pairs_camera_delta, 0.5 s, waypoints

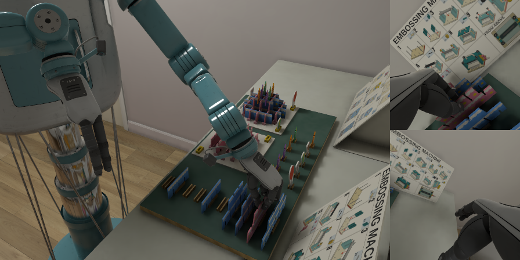R -183 34 634, 3 82 56, 48 49 -73, 96, tips 15 -12 123, 21 106 124, 4 106 125. L 160 177 835, 2 82 57, -86 -27 43, 0, tips 15 -41 124, 16 -54 126, 7 -44 71. Base. Camera 710, -3 -82 -56

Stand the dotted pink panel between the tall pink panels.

R: position x=+0 y=+0 z=+0 | L: position x=-4 y=-60 z=-21 grip=+1 thumb thumb_x=+1 thumb_y=-9 thumb_z=-3 index index_x=+2 index_y=+9 index_z=-3 middle middle_x=+0 middle_y=+0 middle_z=-5
